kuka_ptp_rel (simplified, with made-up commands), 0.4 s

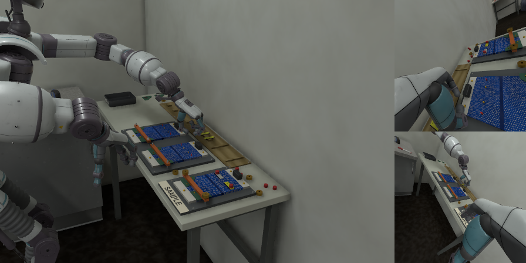R joints 97 132 -86 134 120 -46 -47, 297 -532 195, 0 0 -100, 83 56 0, 119, tips 21 -14 152, 30 130 154, 6 130 155. L joints 106 24 -98 93 61 -43 31, 755 -130 55, 4 -3 -100, -65 76 -5, 11, tips 24 -35 133, 26 -79 135, 8 -54 93. Torso joints 464. Base. Camera 49 -1585 824, 41 81 -42, 90 -44 2

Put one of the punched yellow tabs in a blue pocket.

R: PTP_REL {A1 -0.02, A2 -0.04, A3 -0.11, A4 -0.05, A5 -0.03, A6 0.04, A7 -0.05}
L: PTP_REL {A1 0.45, A2 -1.78, A3 0.28, A4 -10.39, A5 22.18, A6 3.33, A7 -31.30}
L: GRIP(9.0)
L: SET_index({index_x 0.2, index_y 0.0, index_z -0.2})
